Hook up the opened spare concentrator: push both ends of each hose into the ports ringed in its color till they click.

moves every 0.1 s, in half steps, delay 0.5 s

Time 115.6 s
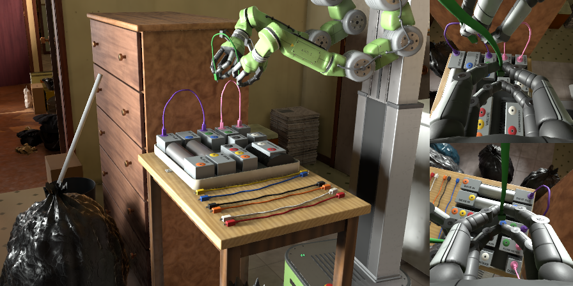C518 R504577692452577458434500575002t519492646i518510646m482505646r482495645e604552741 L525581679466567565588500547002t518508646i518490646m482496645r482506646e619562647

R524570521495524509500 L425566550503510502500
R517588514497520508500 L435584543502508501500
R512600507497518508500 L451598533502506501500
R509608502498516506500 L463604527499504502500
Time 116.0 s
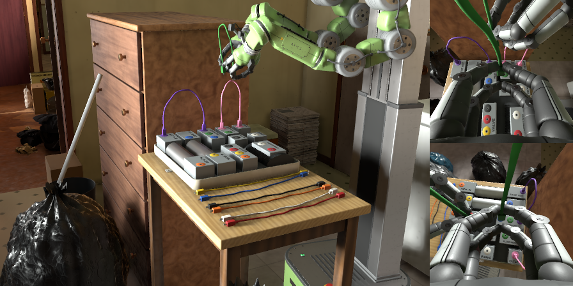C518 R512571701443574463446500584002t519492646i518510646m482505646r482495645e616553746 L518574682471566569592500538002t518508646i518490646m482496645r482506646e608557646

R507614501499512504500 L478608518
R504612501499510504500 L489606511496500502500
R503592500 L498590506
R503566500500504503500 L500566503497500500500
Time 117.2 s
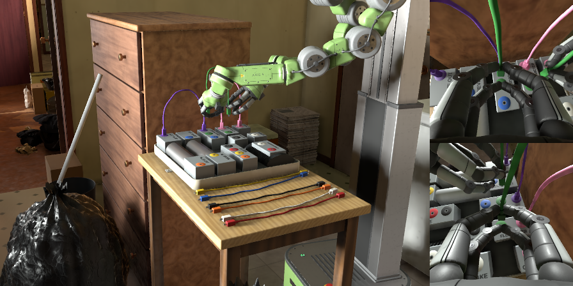C518 R518615707427565480473500596002t519492646i518510646m482505646r482495645e632566754 L495615697480566573596500527002t518508646i518490646m482496645r482506646e584559650

hold
hold
hold
R502518497501500496500 L503518500497500500500
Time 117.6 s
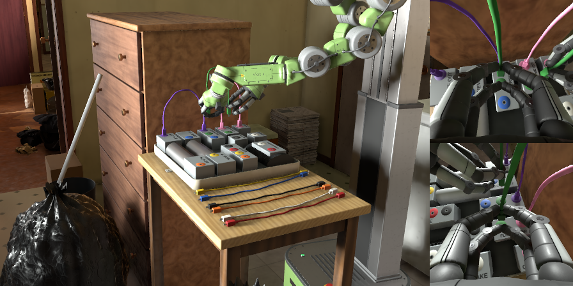C518 R518615707427565480473500596002t519492646i518510646m482505646r482495645e632566754 L496615697480566573596500527002t518508646i518490646m482496645r482506646e584559650

R501540496502500494500e487522494 L501540498494500501500e496500502
R498552496503500492500 L501552498493500499500
R498552496503500492500 L501552498493500499500
R498540496502500494500 L501540498493500499500
R502528497 L504530498
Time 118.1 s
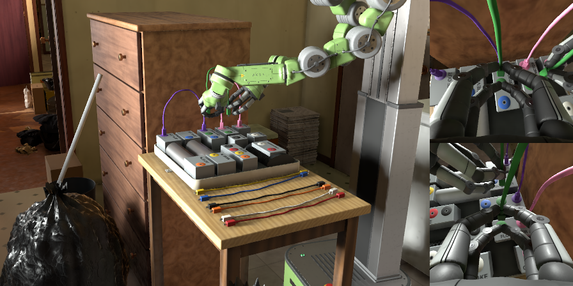C518 R518615707427565480473500596002t519492646i518510646m482505646r482495645e632566754 L495615697480566573596500527002t518508646i518490646m482496645r482506646e584559650

R504516498501500498500 L503516500
R503512500 L506514499
R501510498 L503508500
R503510500501500498500 L503508500497498500500
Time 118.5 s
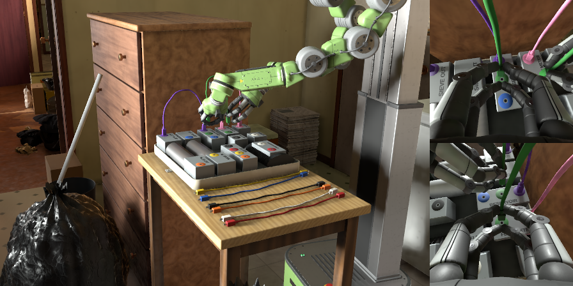C518 R517625706431569481473500596002t519492646i518510646m482505646r482495645e629570753 L495624697480569570596501526002t518508646i518490646m482496645r482506646e582559651

R504506501503500490500 L503504500488498499500
R507500501506500479500 L501500498479500494500
R509498502507500472500 L502498497473500492500
R509498502507500472500 L504498495472500493500
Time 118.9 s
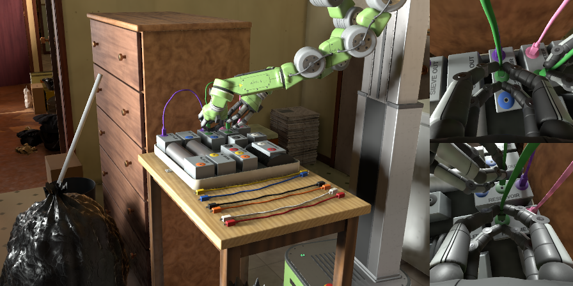C518 R517629706432571482473499596002t519492646i518510646m482505646r482495645e627571752 L495630697480570568596501526002t518508646i518490646m482496645r482506646e581560651

R504500501507500472500 L504502498472500493500
R503506500508500473500 L504506498473500492500
R504516501505500481500 L506516499482500494500
R509528502 L507528495
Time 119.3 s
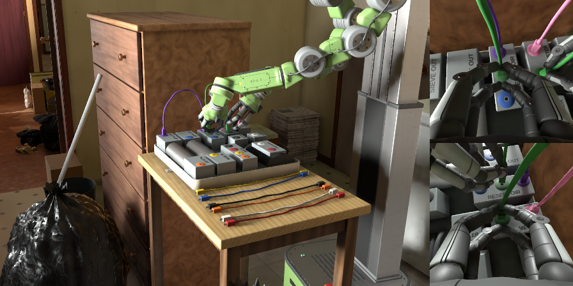C518 R517631706437575483473499596002t519492646i518510646m482505646r482495645e625570751 L495631697481575563596502527002t518508646i518490646m482496645r482506646e580559653

R510540503 L509538495
R512548501 L509542495
R509544502 L512544494
R509544502 L507542495
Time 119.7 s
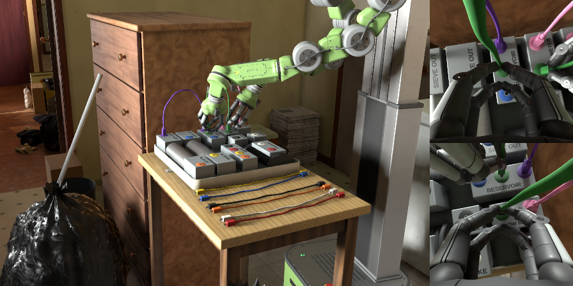C518 R518630706451586487473499596001t519493646i518510646m482505646r482495645e618569747 L496630696485586548596502527002t518508646i518490646m482496645r482506646e578555657

hold
R508542503 L507540495
R506528502 L505526497
R504514501 L504512498
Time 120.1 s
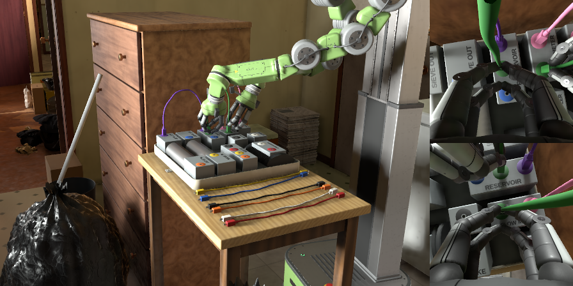C518 R519632707452587487474499596001t519494646i518511646m482505646r482495645e617569747 L496632696485587546596503526000t519506645i518490646m482496645r482506646e577555657

R504502501 L504500498
R504494498 L503490500
R504492498501500496500 L503490500
hold
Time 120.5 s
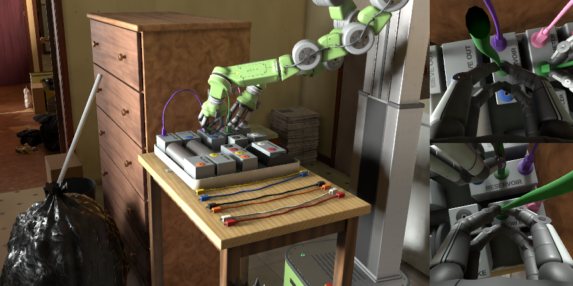C518 R519632707451586487474499596001t519494645i518511645m482505646r482495645e617569747 L496632696484587547596504526000t519506645i518490646m482496645r482506646e577555657

hold
hold
hold
Rt500516491i500473486m500477486r500523487 L501494498t500483491
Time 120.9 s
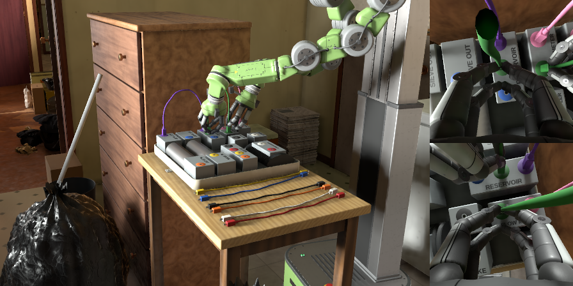C518 R519632707454588488473499596001t519493646i518511646m482505646r482495645e617569747 L496632695486588546596501526000t519507646i518490646m482496645r482506646e578555657

R504494498t500511494i500480491m500484491r500516491 L501492498t500489494i500519490m500515491r500484491
R504492498t500501498i500494497m500498498r500502498 L502492497t500500499i500505497m500500498r500498498
R507488501t500494500i500504500m500509501r500492501 L502488494t500507501i500495500m500489501r500508501
R519474502499500502500t500493500i500505500m500510501r500491501 L506476482t500508500i500494500m500489501r500510501
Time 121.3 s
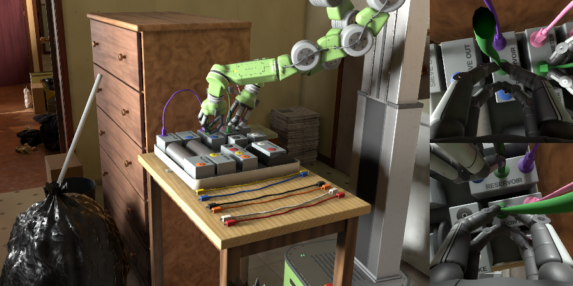C518 R519631707455589488473499596002t519493646i518510646m482505646r482495645e617569747 L496632696487588545596501526001t519507646i518490647m482496645r482506646e578555657

R533458506t500493501i500506501m500508501 L515466468500498497500t500507500i500493500
R542434508500496497500t500497501i500503501 L520462455t500503500i500496501e520508480
R542410505501492496500e524488511 L521460448497496498500
R533394500502486494500e506500502 L522472449494492498500
R522390497505482491500e486504492 L527486455492488497500
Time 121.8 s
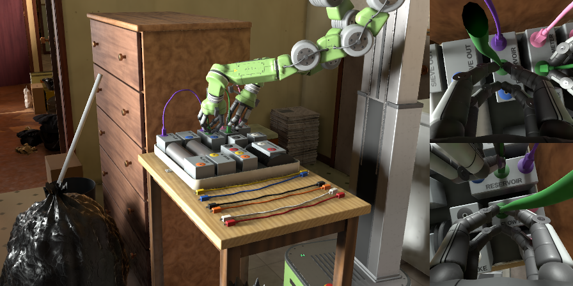C518 R519631707455589488473499596005t519490646i518511646m482507646r482493645e617568747 L496631695486588545596501526004t518511646i518490646m482493645r482507645e578554657

R511388496506478487500 L539496467489482494500
R504396498507474485500 L554506476485472493500
R488424503508468483500 L572516499480464490500
R475448509508468483500e422484469 L580522518479460488500
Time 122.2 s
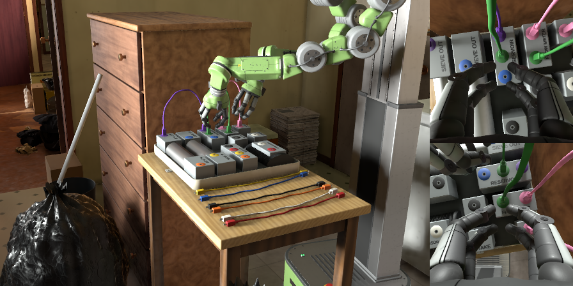C518 R526617708456589486471500596015t519484647i518515647m482515647r482486646e623564750 L498623687486589544596501528017t518517646i518484647m482484646r482516646e583556654

R473454512507472488500e424492473 L568518518481466488500
R479452511506480492500e442488483 L544510509487478490500e521502509
R489468507504490495500 L519502502494490495500e509504505
Le503506502
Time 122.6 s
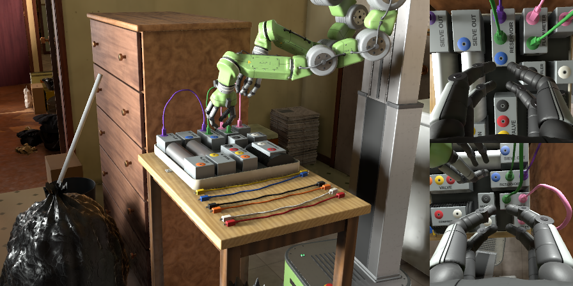C518 R529595707465592483457500590015t519485647i518515647m482515647r482485646e619562747 L506622680484592535591500541017t518516647i518484647m482484646r482516646e593559652

L504500498
R504498498 L503498500500500500500
B500500501
B501500506
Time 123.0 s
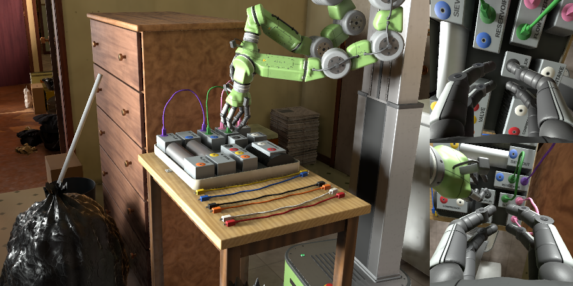C518 R525585709476596482440500580015t519485647i518515647m482515647r482485646e605559742 L519625682485597520580500560017t518516647i518484647m482484646r482516646e604561655

B501500517
B502500531
B503500544
B505500554
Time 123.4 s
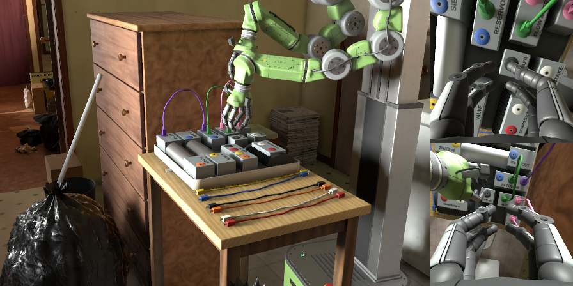C518 R524583709478596483439500579015t519485647i518515647m482515647r482485646e604558742 L520625682485597518579500562017t518516647i518484647m482484646r482516646e605562656

B505500563
B505500571
L503498500 B505500577
B506499581
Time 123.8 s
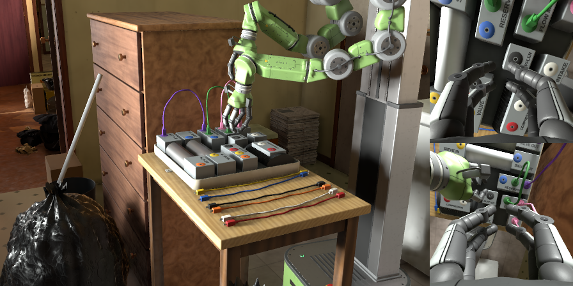C518 R523584704478596482436500577015t519485647i518515647m482515647r482485646e602558740 L520625676485597517576500565017t518516647i518484647m482484646r482516646e606562654

B506499582
B506500581
B506500578
B506500572
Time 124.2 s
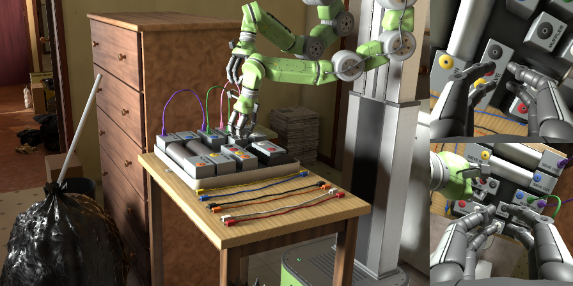C518 R523584682482596478424500565015t519485647i518515647m482515647r482485646e594558731 L524626654482597515563500577017t518516647i518484647m482484646r482516646e613562647

B505499565
B504500556
B503500545
B503500533
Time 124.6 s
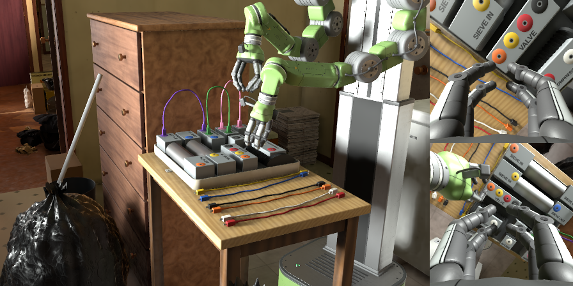C518 R528583654487596475411500545015t519485647i518515647m482515647r482485646e586558718 L536625628479597510544500590017t518516647i518484647m482484646r482516646e624562641

B502499520
hold
hold
hold
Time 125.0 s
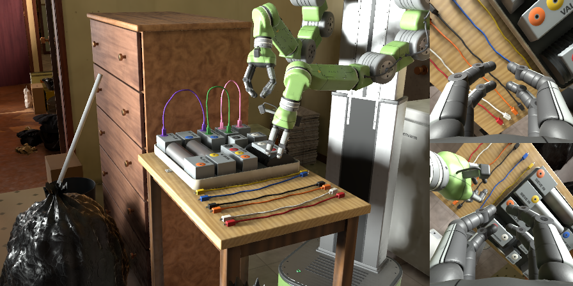C518 R537584632492596473404500528015t519485647i518515647m482515647r482485646e582558706 L550625608477597506526500597017t518516647i518484647m482484646r482516646e634562638

hold
hold
hold
R491500495503490500500 L512504514498490493500
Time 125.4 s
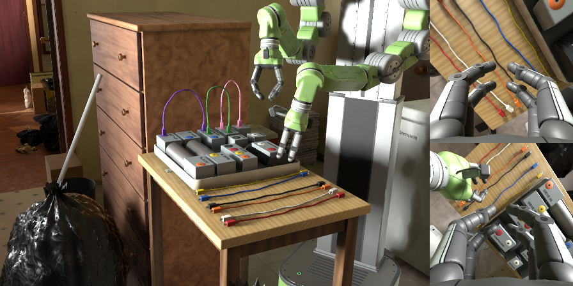C518 R542583625494596472402500521015t519485647i518515647m482515647r482485646e581558702 L556625601477597505520500598017t518516647i518484647m482484646r482516646e638562637

R479502491507480501500 L522512533498480486500
R466504491510468500500 L534520554499470476500
R461508492511460499500 L542524563498462470500
R457510494511456499500 L544526567500458467500
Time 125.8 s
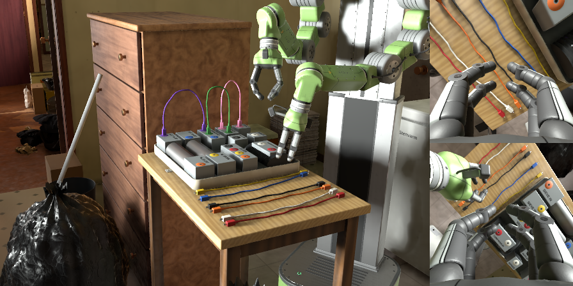C518 R541583626494596472402500521015t519485647i518515647m482515647r482485646e581558702 L556625602477597504520500598017t518516647i518484647m482484646r482516646e637562637

R458514498509456502500 L542526569503458467500
R460516502508456503500 L542526566506458467500
R462516506508458503500 L544528567508458468500
R464516507508458503500 L543528565512458469500
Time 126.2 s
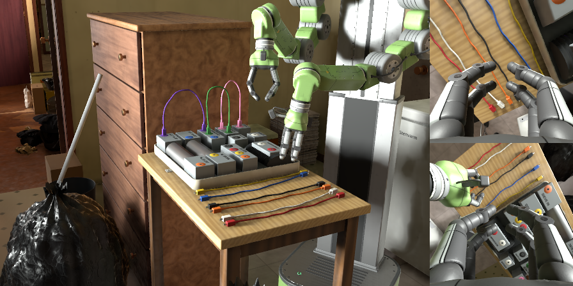C518 R538584624498597476400500509015t519485647i518515647m482515647r482485646e578556698 L560628607486599501508500600017t518516647i518484647m482484646r482516646e638562640

R464518507506458505500e476490481 L542528563514458470500e483492499
R466516504505460504500 L538530558518460468500e465492493
R470514502505464504500 L534534550519464466500e457494487
R482510501505476504500e487494487 L519534530518476471500e446500481
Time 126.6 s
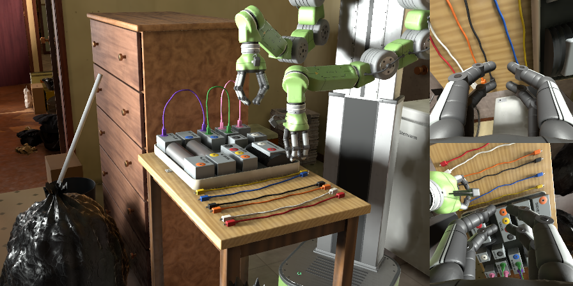C518 R529587624504599483403500477015t519485647i518515647m482515647r482485646e571554690 L569633621509600502478500598017t518516647i518484647m482484646r482516646e636559644

L507530511516490477500
L499514502510498487500
R504498501499500502500
Re500500500 Le506510499
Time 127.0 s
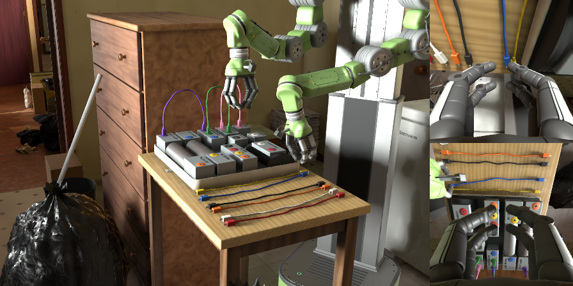C518 R521591625506599490414500450015t519485647i518515647m482515647r482485646e565553686 L578639634528595516451500587017t518516647i518484647m482484646r482516646e631557644

hold
hold
R503498500500500500500
hold
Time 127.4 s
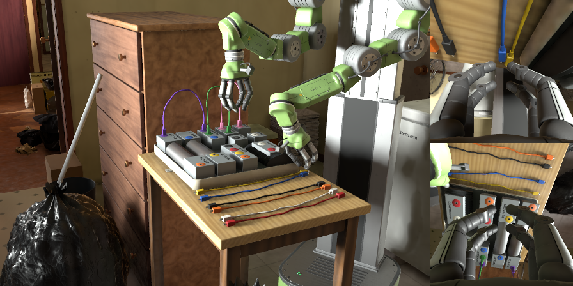C518 R518593625506600493420500441015t519485647i518515647m482515647r482485646e564552685 L580645639542586529442501581017t518516647i518484647m482484646r482516646e621557640

hold
R502498501 L496506492505500497500
L490510484508500493500
L482510478509500489500
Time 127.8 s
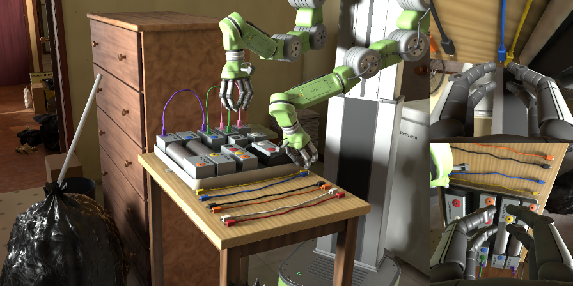C518 R518592625505600492420500441015t519485647i518515647m482515647r482485646e564552685 L580645639541586529442500581017t518516647i518484647m482484646r482516646e622558641

L482512478507500491500
L485518483505500494500
L495524493502500497500
L503522500
